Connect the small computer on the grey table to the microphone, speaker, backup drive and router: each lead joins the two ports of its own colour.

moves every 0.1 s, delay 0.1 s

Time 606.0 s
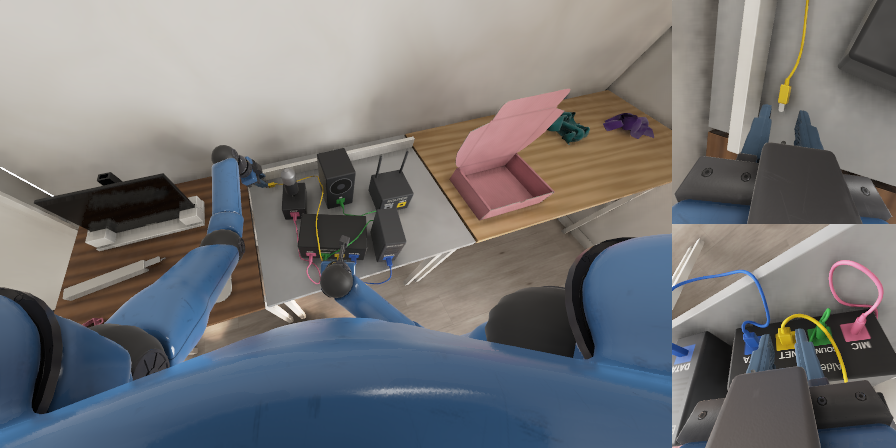C562 R506681311504588548400503503028e568652242 L428682401520591536532529410031e435627301

L501514504
L501519505500499500500
L500518506
L500515505
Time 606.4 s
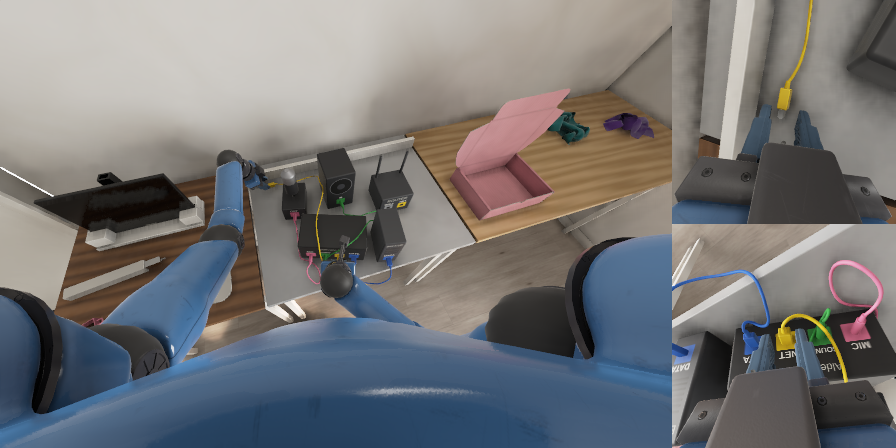C562 R506681311504588548400503503028e569652242 L428689403520591536533529410031e435625304

L500510503
L500506501
hold
hold
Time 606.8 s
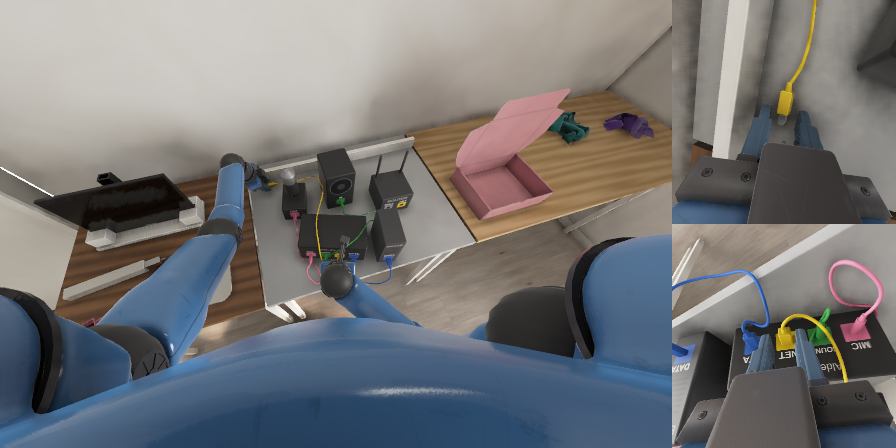C562 R506681311504588548400503503028e569652242 L428693404520591536533529410031e434622306

L500500500500500500469
hold
hold
hold
hold
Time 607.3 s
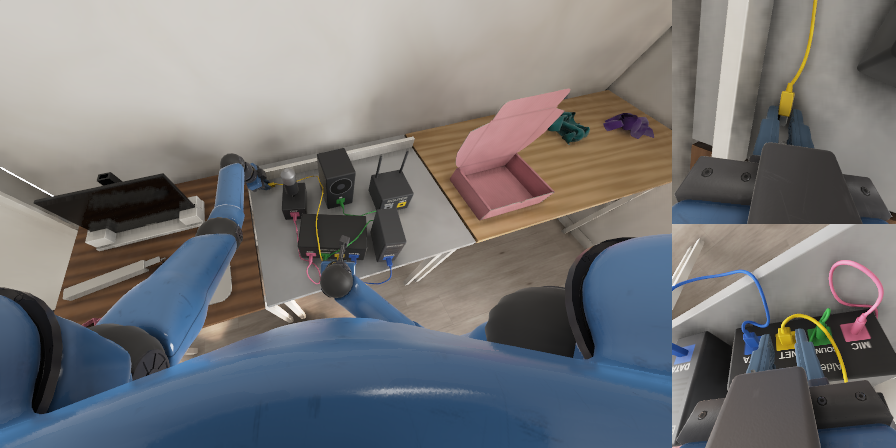C562 R506681311504588548400503503028e569652242 L428693404520591537533529410014e434622307

hold
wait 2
L500495500
R500498500500501501500 L500490500
R500492500500505503500 L502481500500501500500
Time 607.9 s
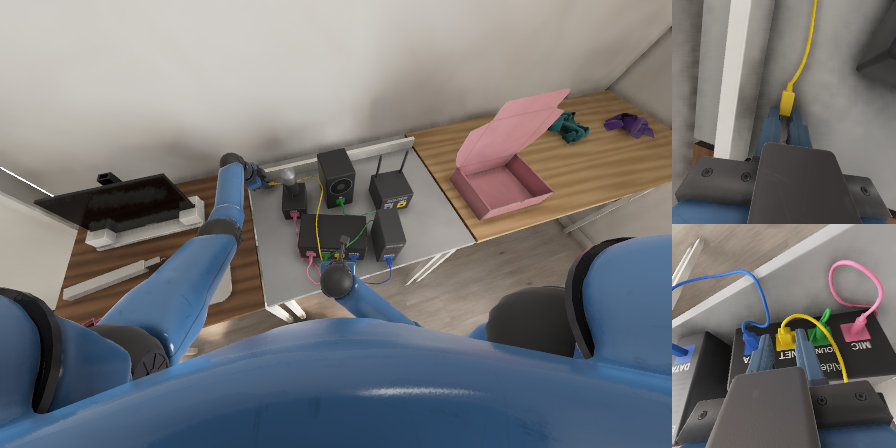C562 R506681311504588548400503503028e569652242 L428692404520591536533529410013e434622306

R500485501500510506500 L504474500501502499500
R499476504499516511500 L507470500502504498500
R499469507499522516500 L510469500503505498500
R499469510499525519500 L511470501503505498500
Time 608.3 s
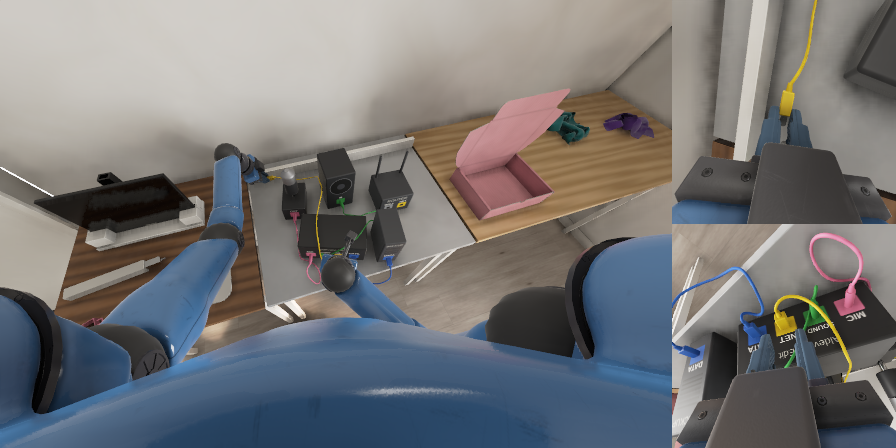C562 R506672313501589546403489522028e566653243 L430680404522590538530530409013e435625304

R500473512498525520500 L511471502503506498500
R501477514498525521500 L511472502503506498500
R501480516498524521500 L511473501503505497500
R501484517496524521500 L511475500504505497500
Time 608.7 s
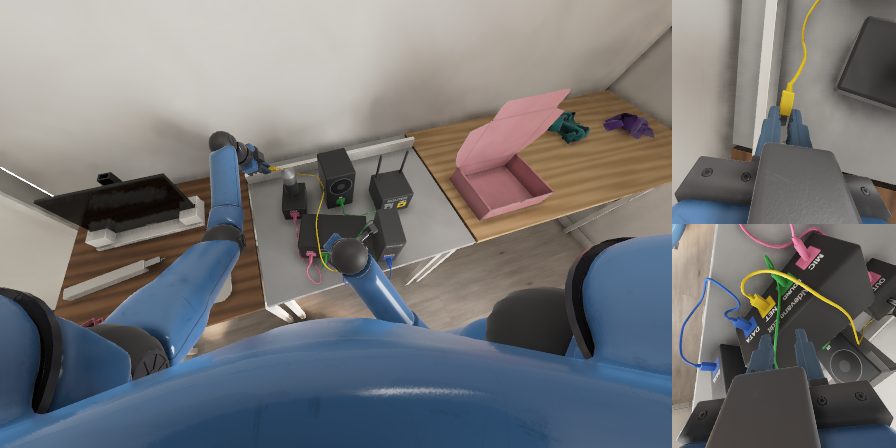C562 R506660319489589545431460560028e560653247 L436666405529587540522535409013e436625304

R501486517496524521500 L511476500504505498500
R502487515495524521500 L511478500503505498500
R503488514494524520500 L511479500503505498500
R503490513493524520500 L512480499504505498500
